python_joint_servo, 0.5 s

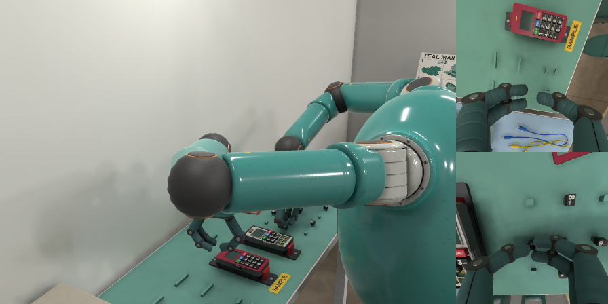R joints 75 49 -83 120 -109 77 -1, 338 -106 815, 0 1 -100, -1 -100 -1, 2, tips 0 -11 130, 12 10 131, -12 6 130. L joints 88 81 -82 129 -87 76 -105, 347 249 940, -1 0 -100, -99 -14 1, 12, tips 0 15 130, 12 -14 130, -12 -14 130. Torso joints 480. Base. Camera -147 1015 1555, 48 -79 -39, -86 -51 -2
right.servo_j([1.311, 0.853, -1.443, 2.090, -1.902, 1.350, -0.020])
right.gripper.move(0.002)
right.move_thumb(0.000, -0.011, 0.130)
right.move_index(0.012, 0.010, 0.131)
right.move_middle(-0.012, 0.006, 0.130)
left.servo_j([1.530, 1.422, -1.425, 2.259, -1.525, 1.333, -1.840])
left.gripper.move(0.012)
left.move_thumb(0.000, 0.015, 0.130)
left.move_index(0.012, -0.014, 0.130)
left.move_middle(-0.012, -0.014, 0.130)
torso.move(0.480)
base.move(0.000, 0.000, 0.000)

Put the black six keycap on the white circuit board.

right.servo_j([1.375, 0.859, -1.416, 2.127, -1.831, 1.387, -0.125])
right.gripper.move(0.000)
right.move_thumb(0.000, -0.008, 0.128)
right.move_index(0.012, 0.007, 0.130)
right.move_middle(-0.012, 0.006, 0.129)
left.gripper.move(0.011)
left.move_thumb(0.000, 0.016, 0.130)
